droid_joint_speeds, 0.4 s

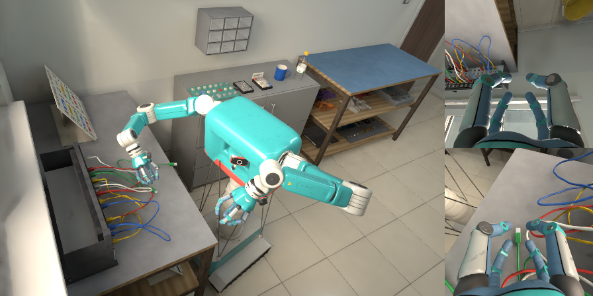R joints 49 56 -33 104 107 -76 82, 449 -167 74, -11 71 -69, 77 -38 -51, 36, tips 0 -24 123, 25 0 123, 0 25 124, -24 0 123. L joints 132 93 -95 116 106 -68 -15, 475 291 324, 55 -21 -81, -28 87 -41, 36, tips 0 25 123, 25 0 123, 0 -25 123, -25 0 123. Torso joints 295. Base. Camera 992 663 1164, -58 -49 -66, -73 67 14

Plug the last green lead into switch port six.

[-0.02, -0.01, -0.01, 0.00, -0.01, 0.01, -0.01, 0.72, 0.000, 0.000, 0.000, 0.000, 0.000, 0.000, 0.000, 0.000, 0.000, 0.000, 0.000, 0.000, 0.00, 0.01, 0.01, -0.01, 0.03, -0.02, 0.04, 0.72, 0.000, 0.000, 0.000, 0.000, 0.000, 0.000, 0.000, 0.000, 0.000, 0.000, 0.000, 0.000, 0.000, 0.000, 0.000, 0.000]
